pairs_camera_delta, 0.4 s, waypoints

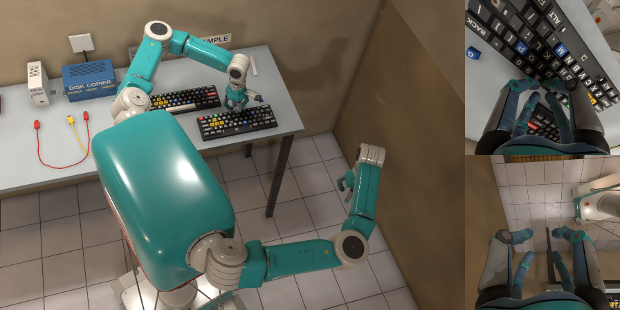R 385 123 1454, -4 55 83, -85 -46 27, 44, tips 0 -29 123, 29 0 124, 0 29 123, -29 0 123. L 12 -182 1713, -4 56 83, 26 81 -53, 18, tips 0 17 123, 15 0 122, 0 -14 122, -15 0 121. Base. Camera 2194, 5 -55 -83

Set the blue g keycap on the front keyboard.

R: position x=+0 y=+0 z=+0 rotation rx=+0.0 ry=+0.1 rz=+0.0 grip=+1 thumb thumb_x=+0 thumb_y=+0 thumb_z=+0 index index_x=+0 index_y=+0 index_z=+0 middle middle_x=+0 middle_y=+0 middle_z=+0 ring ring_x=+0 ring_y=+0 ring_z=+0 | L: position x=+97 y=-85 z=+57 rotation rx=+0.3 ry=-2.8 rz=-4.3 grip=+27 thumb thumb_x=+0 thumb_y=+11 thumb_z=+0 index index_x=+14 index_y=+0 index_z=+1 middle middle_x=+0 middle_y=-15 middle_z=+1 ring ring_x=-14 ring_y=+0 ring_z=+1 | base forward=+0 left=+0 turn_left=+0.0
